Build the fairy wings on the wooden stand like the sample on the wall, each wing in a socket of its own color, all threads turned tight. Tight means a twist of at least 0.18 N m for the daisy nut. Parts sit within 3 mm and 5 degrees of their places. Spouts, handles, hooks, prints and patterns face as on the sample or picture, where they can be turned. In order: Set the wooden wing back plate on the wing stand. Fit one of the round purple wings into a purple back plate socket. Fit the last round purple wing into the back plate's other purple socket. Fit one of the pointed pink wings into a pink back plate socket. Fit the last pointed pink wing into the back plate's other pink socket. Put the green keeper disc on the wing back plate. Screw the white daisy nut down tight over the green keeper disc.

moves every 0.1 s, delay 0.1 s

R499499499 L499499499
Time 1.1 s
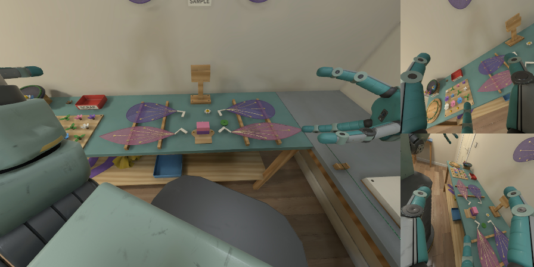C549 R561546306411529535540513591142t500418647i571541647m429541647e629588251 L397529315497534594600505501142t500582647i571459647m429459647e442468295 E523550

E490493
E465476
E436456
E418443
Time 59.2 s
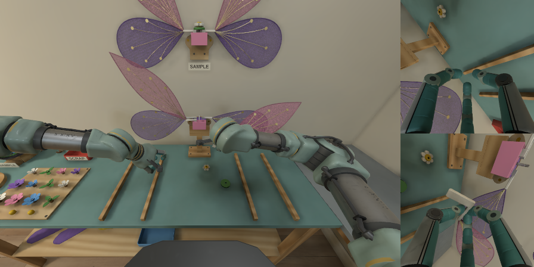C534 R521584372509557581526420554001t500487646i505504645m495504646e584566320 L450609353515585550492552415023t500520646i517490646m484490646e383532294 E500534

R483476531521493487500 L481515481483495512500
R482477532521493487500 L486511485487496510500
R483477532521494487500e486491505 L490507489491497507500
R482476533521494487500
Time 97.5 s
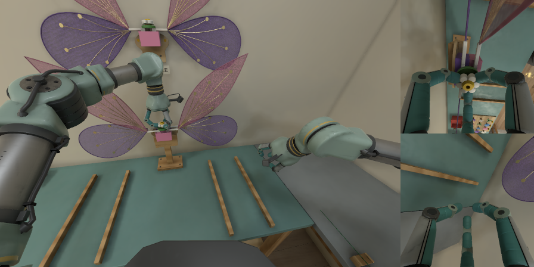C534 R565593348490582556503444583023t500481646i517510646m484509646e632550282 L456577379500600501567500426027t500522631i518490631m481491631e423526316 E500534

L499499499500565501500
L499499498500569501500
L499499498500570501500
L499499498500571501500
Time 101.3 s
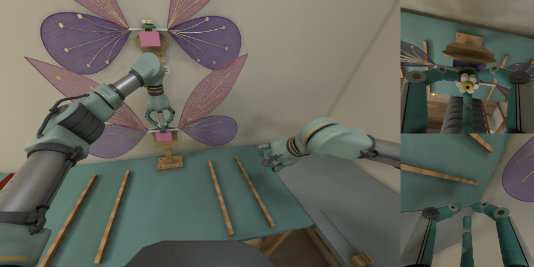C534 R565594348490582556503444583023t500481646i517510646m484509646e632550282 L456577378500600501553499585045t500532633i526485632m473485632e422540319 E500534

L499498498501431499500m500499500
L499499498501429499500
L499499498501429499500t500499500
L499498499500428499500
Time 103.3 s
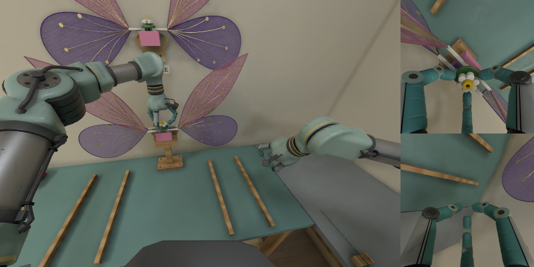C534 R565593348490582556503444583023t500481646i517510646m484509646e632550282 L456577378500600501508501400047t500531633i527484632m473484632e424522314 E500534

L499499498501428499500e502503502
L498499498501428499500e501504502
L498498498501432499500
L498498498500450499500
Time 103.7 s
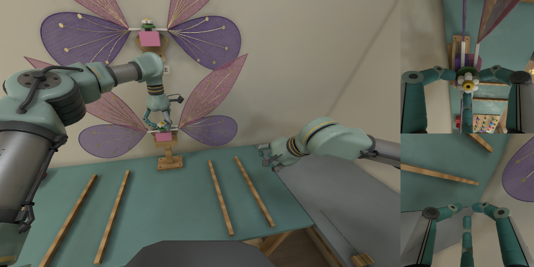C534 R565593348490582556503444583023t500481646i517510646m484509646e632550282 L456577378500600501576501435047t500531633i527484632m473484632e424522315 E500534

L499499498500471499500
hold
hold
hold
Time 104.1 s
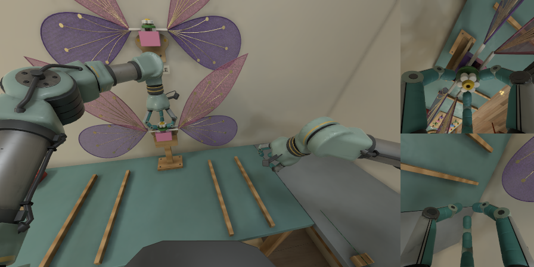C534 R565593348490582556503444583023t500481646i517510646m484509646e632550282 L456577378500600501597500474047t500531633i527484632m473484632e424522314 E500534

hold
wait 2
L499498498500504500500t500497500i497502500m503502500
L499498498500507500500t500490500i496502500m509505500
L499499499500510500500i496502500
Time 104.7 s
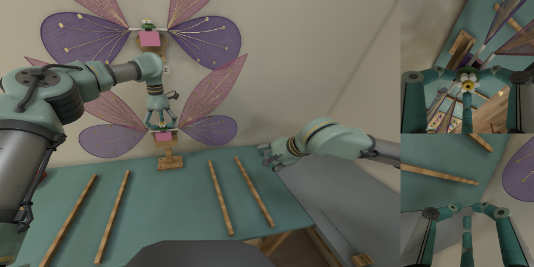C534 R565593348490582556503444583023t500481646i517510646m484509646e632550282 L456577378500600501596500472044t500530633i526485632m474485632e424522314 E500534

L499499499500512500500t500495500i496502500m504503500
L498499499500520500500t500502500i496503500m500501500
L498500499500532501500i496503500
L498500499500548501500t500498498i497502498m505502497
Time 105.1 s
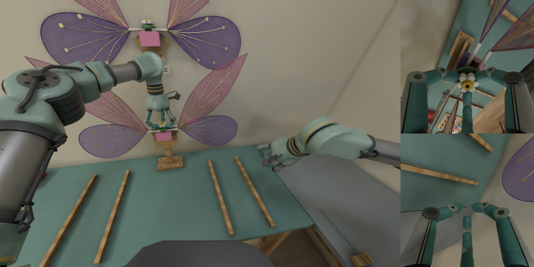C534 R565593348490582556503444583023t500481646i517510646m484509646e632550282 L456577378500600501592500461033t500524633i522487632m478488633e424522315 E500534

L499500498500561501500t500491495i490505493m513506492
L500499498500569501500t500488494i488507492m516507491
L500499498500573501500t500491495i490506493m513506493
L500498499500575500500t500491495i489507493m512507493
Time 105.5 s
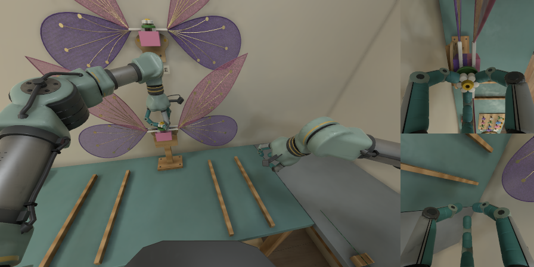C534 R565593348490582556503444583023t500481646i517510646m484509646e632550282 L456577378500600501555501417028t500523631i519489631m481489631e422527316 E500534

L499498499500575500500i488507493m513507493
L499498498500576501500t500491495i487507492m513508492
L499498498500576501500t500492496i489507493m512507493
L500498498500576501500t500493496i490506494m511506494
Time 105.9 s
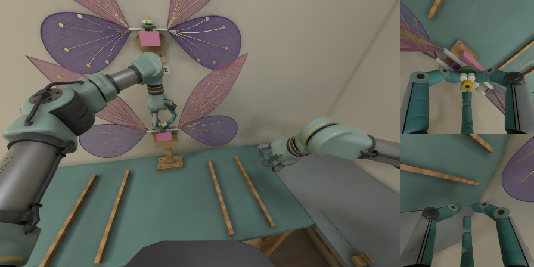C534 R565593348490582556503444583023t500481646i517510646m484509646e632550282 L456577378500600501477501403028t500522631i519489631m482489631e422532317 E500534

L500498498500575501500i491505495m510506494
L500499498500575501500t500494497i492504496m509505495
L499499497500575501500
L499499497500575501500t500495497i493504496m508505496
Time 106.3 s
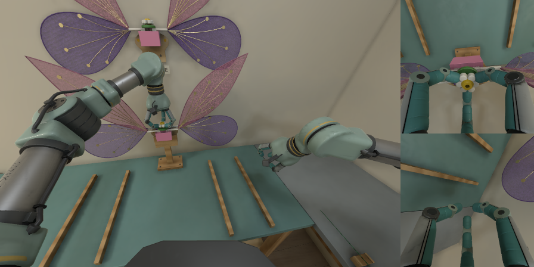C534 R565593348490582556503444583023t500481646i517510646m484509646e632550281 L456577378500600501413500451028t500522632i519489631m482489631e422538319 E500534

L499499498500576501500e506510503
L499499498500576501500m507504496
L498499498500576501500e504501502
L498499498500575501500i494504496e503500501
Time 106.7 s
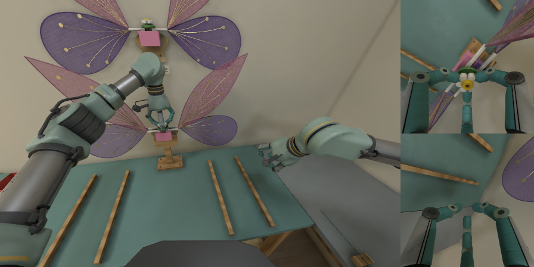C534 R565593348490582556503444583023t500481646i517510646m484509646e632550282 L456577378500600501409499540028t500523632i520489631m481489632e423542320 E500534

L498499498500575501500
L498499498500576501500e503502501
L498499498500576501500e504501502
L498499498500576501500e503500501
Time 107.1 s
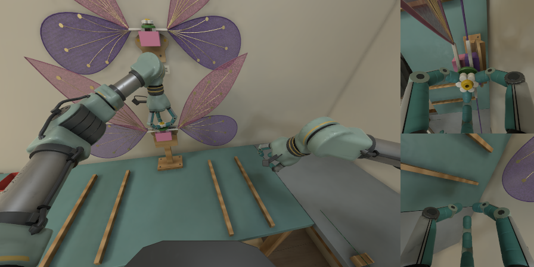C534 R565593348490582556503444583023t500481646i517510646m484509646e632550282 L456577378500600501467499595028t500523632i520489631m481489631e423542320 E500534

L498499499500575501500i493504496m508505496e504501501
L498499499500576501500e504501501
L498499499500572501500
L498499499500553500500
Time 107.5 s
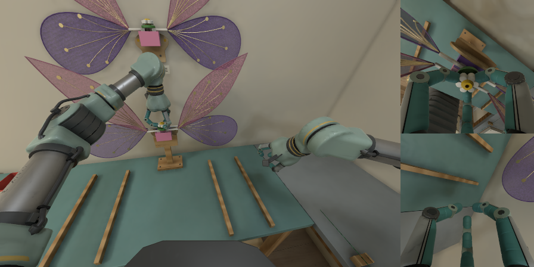C534 R565593348490582556503444583023t500481646i517510646m484509646e632550282 L456577378499600501538499593028t500523632i520489631m481489631e423542320 E500534

L499499498500531500500
Lt500496498i494504497m507504497
Li495503497m506503497
Lm505503498
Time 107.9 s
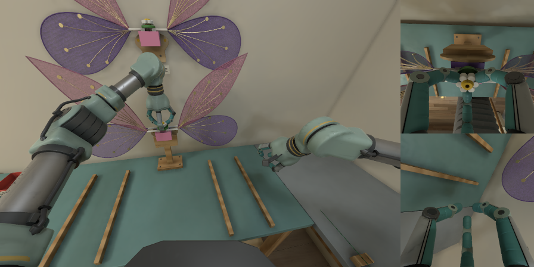C534 R565593348490582556503444583023t500481646i517510646m484509646e632550282 L456577378500600501575500566028t500523632i520489631m481489631e423543320 E500534

Lt500496498
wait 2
L498499499500498500500t500498499i498502499m503502499
L498499499500495500500t500499500i499500500m501500500
L499499499501487500500t500501500i501499500m499499500
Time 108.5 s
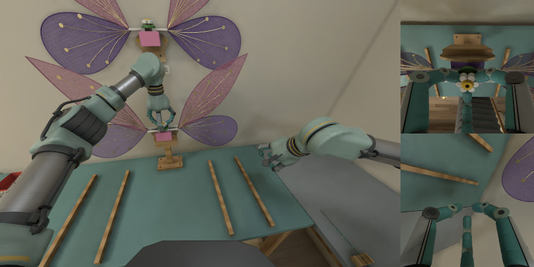C534 R565593348490582556503444583023t500481646i517510646m484509646e632550282 L456577378500600501575500566029t500523632i520489631m481489632e423543320 E500534

L499499498501476499500t500503500i502498500m498499500
L499499498501460499500t500504500i503498500m496499500
L499499498500446499500t500507500i506496500m493497500
L499498498500436499500t500507500i505496501m492497500
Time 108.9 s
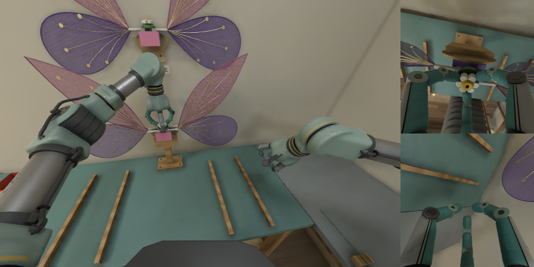C534 R565593348490582556503444583023t500481646i517510646m484509646e632550282 L456577378500600502553499585036t500527632i523488632m478487632e422541319 E500534

L499498498500431499500t500504500m493497500
L499498498501429499500m498499501
L499498498501428499500
L499498499501428499500m501500500
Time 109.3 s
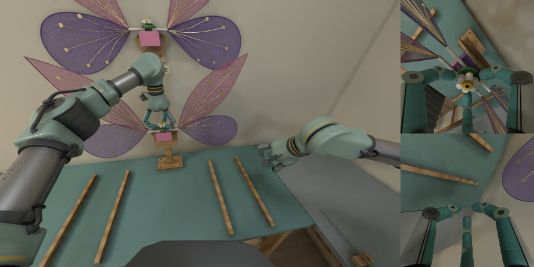C534 R565593348490582556503444583023t500481646i517510646m484509646e632550282 L456577378499600501492499600048t500532632i527484632m471484632e421536318 E500534

L499499499500428499500
L500499499500428499500
L500499499500428499500
L500498499501428499500
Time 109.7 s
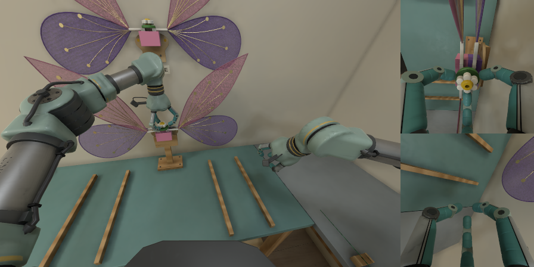C534 R565593348490582556503444583023t500481646i517510646m484509646e632550282 L456577378499600501424499564047t500532632i527484632m472484633e422531317 E500534

L499498499501428499500e508483496
L499498499501428499500
L498498499500429499500
L499498499500429499500e508492498
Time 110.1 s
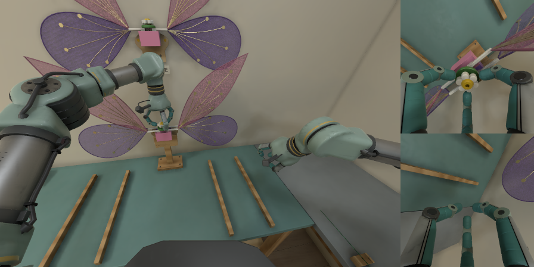C534 R565593348490582556503444583023t500481646i517510646m484509646e632550282 L456577378499600501400499491047t500532632i527484632m472484632e423525315 E500534

L498499499500428498500e505498501
L499499499501428499500e502502501
L498499498501428499500
L498499498500428499500e503503502
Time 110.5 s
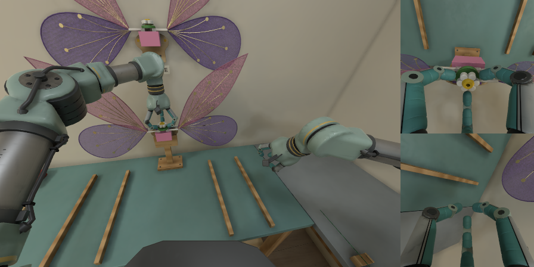C534 R565594348490582556503444583023t500481646i517510646m484509646e632550282 L456577378500600501443500418047t500532632i527484632m472484632e424523315 E500534

L498499498500428499500e503504502
L499499498500428499500e503506503
L498499499501428499500e502504502
L498499499501428499500e502503502
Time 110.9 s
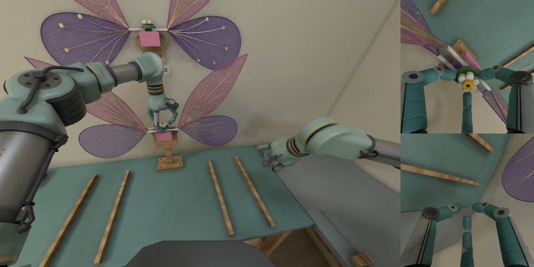C534 R565594348490582556503444583023t500481646i517510646m484509646e632550282 L456577378500600501518501402047t500532632i527484632m472484632e424523315 E500534

L498499498501428499500e502501501
L499498498500428499500
L499498498500432499500
L499498498500450499500
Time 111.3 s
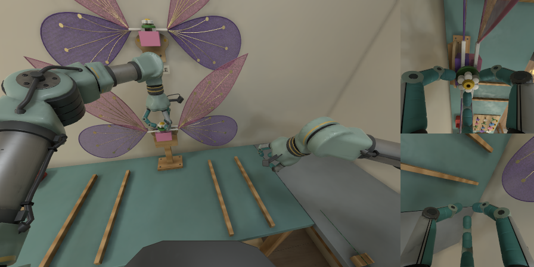C534 R565593348490582556503444583023t500481646i517510646m484509646e632550282 L456577378500600501582501443047t500532632i527484632m472484632e424521314 E500534

hold
L499499498
L499499498500496500500
hold
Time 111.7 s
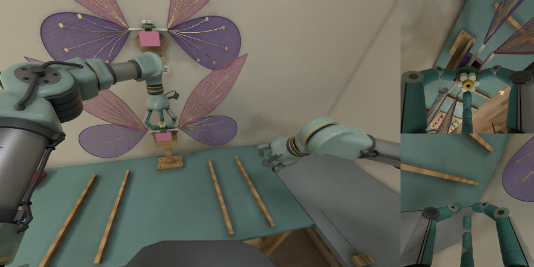C534 R565593348490582556503444583023t500481646i517510646m484509646e632550282 L456577378500600501596500473047t500532632i527484632m472484632e425520314 E500534

hold
hold
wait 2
L499499499500502500500t500492500i496503500m507504500
L499499499500503500500t500489500m509505500
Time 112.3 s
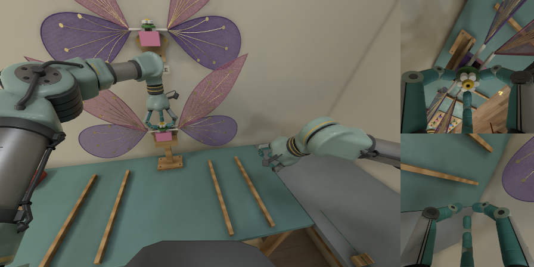C534 R565593348490582556503444583023t500481646i517510646m484509646e632550282 L456577378500600501597500474045t500531632i526485632m473485633e425520314 E500534

L499500498500506500500m504502500
L499499498501509500500t500496500i496502500m504502500
L498500498500519500500t500503500i496502500m500500499
L498499499500531500500i496502500
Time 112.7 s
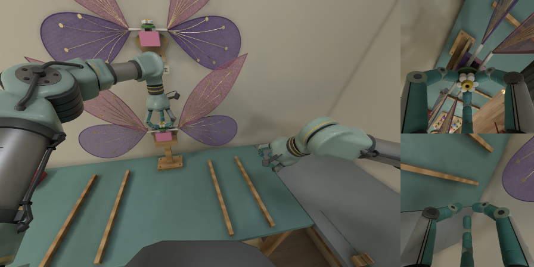C534 R565593348490582556503444583023t500481646i517510646m484509646e632550282 L456577378500600501595501467033t500523633i522487632m478488633e425520314 E500534

L498500499500548500500t500496497i494504496m508504495
L499499499500561501500t500488494i487507491m515508491
L499499499500570501500t500486493i485509489m518510489
L500499498500574501500t500491496i489506493m513507493
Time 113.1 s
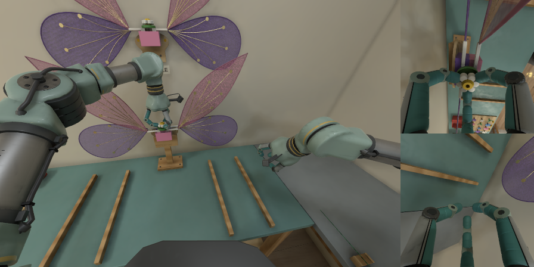C534 R565593348490582556503444583023t500481646i517510646m484509646e632550282 L456577378500600501558501419028t500522631i519489631m481489631e423525315 E500534

L500498498500576501500t500491495i488507492m513507492
L500498498500576501500i487507492m513508492
L499498498500576501500
L499498498500576501500t500492496i489506494m512507493
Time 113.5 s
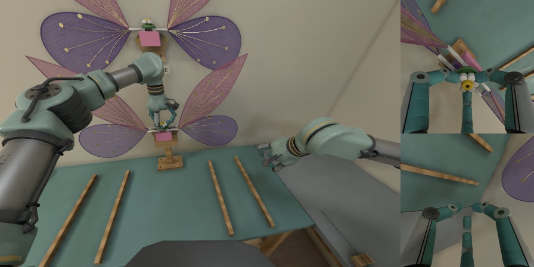C534 R565593348490582556503444583023t500481646i517510646m484509646e632550282 L456577378500600501480501402028t500522631i519489631m481489631e422531317 E500534

L499498498500576501500t500493496i490505494m511506493
L499499498499576501500t500494497i491505495m510506494
L499499498499576501500i492504496m509505495
L500499498500576501500t500495497i493504496
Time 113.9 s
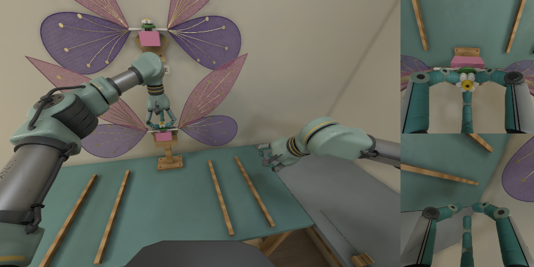C534 R565593348490582556503444583023t500481646i517510646m484509646e632550282 L456577378499600501420500440028t500522632i519489631m481489631e422535318 E500534

L499499498500576501500m508505495
L499499498500576501500m508504496
L499499498500576501500m507504496e506511504
L499499498500576501500e505505503
